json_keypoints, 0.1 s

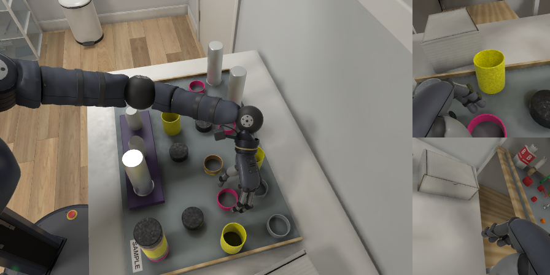R 465 -197 253, 0 0 -100, 100 0 0, 96, tips 15 -12 123, 21 106 124, 4 106 125, -13 107 122, -28 104 102. L 616 214 48, -36 -30 -88, -65 76 0, 68, tips 15 -5 124, 24 -88 125, 6 -88 125, -10 -40 66, -21 -39 59. Base. Camera 604 -95 772, -11 56 -83, 98 22 2
{"right": {"points": [464.8, -197.2, 373.2, 406.7, -197.1, 253.3, 522.7, -197.2, 253.2], "thumb": [14.9, -12.0, 123.1], "index": [21.1, 105.6, 124.2], "middle": [3.9, 106.3, 125.3], "ring": [-12.5, 106.7, 121.6], "little": [-28.2, 104.3, 102.2]}, "left": {"points": [658.8, 250.5, 153.6, 587.2, 247.8, 47.7, 644.2, 180.7, 47.5], "thumb": [15.5, -5.2, 124.2], "index": [23.8, -87.9, 125.5], "middle": [5.8, -88.5, 125.3], "ring": [-10.2, -40.2, 65.5], "little": [-21.2, -38.5, 59.0]}, "base": [0.0, 0.0, 0.000]}

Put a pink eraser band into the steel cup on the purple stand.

{"right": {"points": [464.8, -197.2, 373.2, 406.8, -197.1, 253.3, 522.8, -197.3, 253.2]}, "left": {"points": [658.9, 250.5, 139.5, 592.1, 242.4, 33.6, 639.7, 186.2, 33.4], "thumb": [14.9, -11.5, 124.2], "index": [23.8, -80.1, 125.5], "middle": [6.4, -80.7, 125.3], "ring": [-10.4, -39.9, 66.2], "little": [-21.1, -38.7, 59.5]}, "base": [-0.1, 0.0, 0.000]}
